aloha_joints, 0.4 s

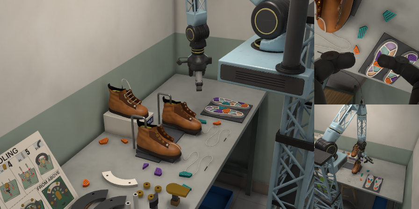R joints 14 44 -4 138 8 -3 33, 444 -146 202, 0 -6 -100, 53 -85 5, 35, tips 0 -30 158, 30 122 159, 0 28 161, -30 124 158. Torso joints 794. Camera -323 1329 945, 51 -73 -45, -83 -55 -3
[0.248, 0.776, -0.078, 2.406, 0.135, -0.056, 0.576, 0.23, 0.000, -0.030, 0.158, 0.030, 0.122, 0.159, 0.000, 0.028, 0.161, -0.030, 0.124, 0.158, 0.794]

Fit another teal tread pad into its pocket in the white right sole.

[0.012, 0.690, -0.077, 2.486, -0.089, -0.077, 0.329, 0.23, 0.000, -0.030, 0.158, 0.030, 0.125, 0.156, 0.000, 0.028, 0.160, -0.030, 0.125, 0.158, 0.793]
